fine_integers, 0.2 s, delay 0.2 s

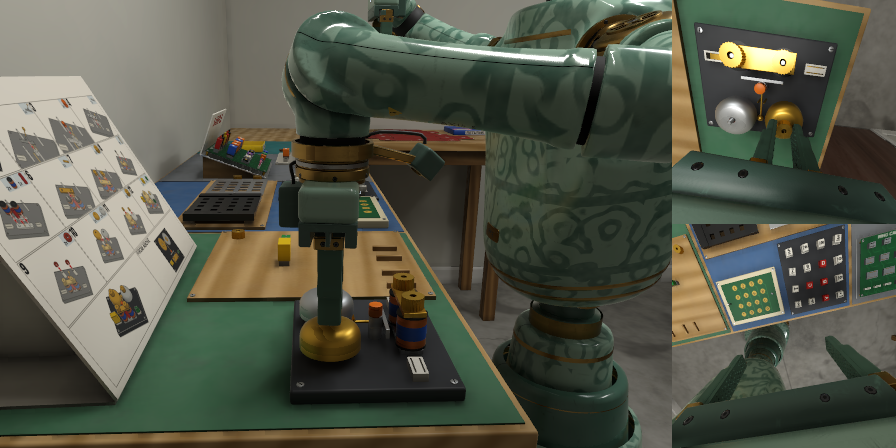R 331 -245 302, 0 0 -100, 0 -100 0, 110. L 464 436 61, 0 0 -100, 10 99 0, 21. Base. Camera 488 893 266, -6 -96 -27, -100 6 1
33148,-24484,30214,-31414,5,16,11000,46438,43633,6057,1641,31364,-28,2083,0,0,0

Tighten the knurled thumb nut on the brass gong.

33167,-24488,30211,-31414,4,9,11000,46477,43655,6094,5751,30884,-33,1589,17,-2,1
